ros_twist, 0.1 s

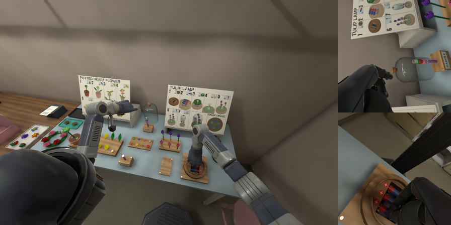R 434 -39 853, 19 3 -98, -97 -12 -20, 0, tips 15 42 124, 17 52 125, 6 44 74, -10 40 65, -21 39 59. L 521 449 1055, 46 44 -77, -69 72 0, 72, tips 15 12 123, 16 -105 124, 6 -44 75, -10 -40 66, -22 -39 60. Base. Camera 111 28 1572, 67 22 -71, 32 -95 0

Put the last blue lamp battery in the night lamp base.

right_twist: {linear: {x: -0.001, y: 0.003, z: -0.007}, angular: {x: 0.00, y: 0.00, z: 0.00}}
right_gripper: {position: 0.000}
right_thumb: {thumb_x: -0.001, thumb_y: -0.022, thumb_z: 0.011}
right_index: {index_x: -0.001, index_y: 0.021, index_z: 0.016}
right_middle: {middle_x: 0.000, middle_y: 0.000, middle_z: 0.000}
right_ring: {ring_x: 0.000, ring_y: 0.000, ring_z: 0.000}
right_little: {little_x: 0.000, little_y: 0.000, little_z: 0.000}
left_twist: {linear: {x: 0.000, y: 0.000, z: 0.000}, angular: {x: 0.00, y: 0.00, z: 0.00}}
left_gripper: {position: 0.072}
left_thumb: {thumb_x: 0.000, thumb_y: 0.000, thumb_z: 0.000}
left_index: {index_x: 0.000, index_y: 0.000, index_z: 0.000}
left_middle: {middle_x: 0.000, middle_y: 0.000, middle_z: 0.000}
left_ring: {ring_x: 0.000, ring_y: 0.000, ring_z: 0.000}
left_little: {little_x: 0.000, little_y: 0.000, little_z: 0.000}
cmd_vel: {linear: {x: 0.000, y: 0.000}, angular: {z: 0.00}}
